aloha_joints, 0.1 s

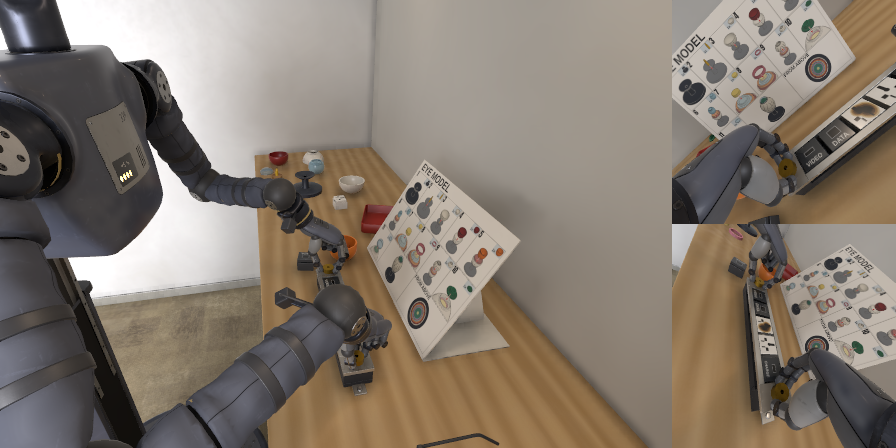R joints 29 37 -48 102 56 -60 -18, 480 -109 61, 0 -2 -100, 49 87 -1, 20, tips 16 30 124, 24 64 125, 6 64 124, -10 40 58, -21 41 52. L joints 6 33 -35 121 5 -79 47, 441 174 60, -1 -1 -100, -100 -4 1, 20, tips 15 -30 124, 24 -64 125, 6 -64 124, -10 -41 58, -22 -41 52. Torso joints 775. Base. Camera 415 -594 610, 5 87 -49, 100 -6 -1
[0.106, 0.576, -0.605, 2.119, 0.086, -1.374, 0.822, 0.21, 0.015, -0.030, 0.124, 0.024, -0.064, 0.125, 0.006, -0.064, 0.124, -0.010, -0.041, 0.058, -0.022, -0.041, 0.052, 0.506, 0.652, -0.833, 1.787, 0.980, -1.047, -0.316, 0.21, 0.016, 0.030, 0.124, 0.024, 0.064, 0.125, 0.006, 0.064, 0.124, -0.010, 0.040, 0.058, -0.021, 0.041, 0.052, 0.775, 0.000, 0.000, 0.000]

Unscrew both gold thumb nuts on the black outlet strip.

[0.101, 0.356, -0.592, 2.066, -0.227, -1.664, 1.093, 0.05, 0.018, -0.043, 0.120, 0.023, -0.056, 0.122, 0.006, -0.058, 0.122, -0.010, -0.041, 0.057, -0.022, -0.042, 0.051, 0.652, 0.623, -0.910, 1.595, 1.357, -1.168, -0.902, 0.05, 0.015, 0.042, 0.120, 0.023, 0.057, 0.123, 0.006, 0.058, 0.122, -0.010, 0.041, 0.057, -0.021, 0.042, 0.051, 0.775, 0.000, 0.000, 0.000]
